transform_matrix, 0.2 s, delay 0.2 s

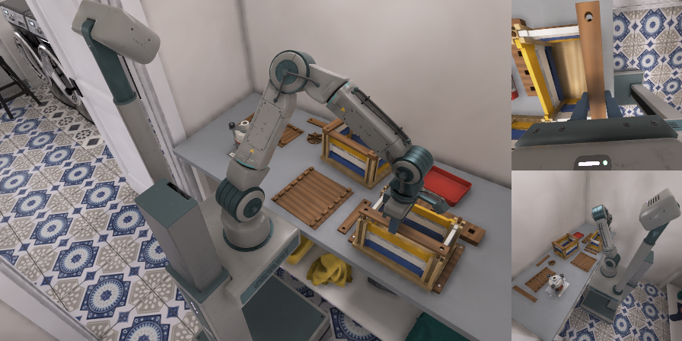R 276 -376 186, 0 0 -100, -100 -1 0, 29. Base. Camera -327 -549 975, 47 55 -69, 67 -73 -13
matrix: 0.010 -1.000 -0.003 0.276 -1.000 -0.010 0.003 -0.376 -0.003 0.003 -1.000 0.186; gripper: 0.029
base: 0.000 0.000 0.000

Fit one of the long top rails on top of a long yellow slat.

matrix: 0.011 -1.000 0.005 0.276 -1.000 -0.011 0.004 -0.376 -0.004 -0.005 -1.000 0.161; gripper: 0.000
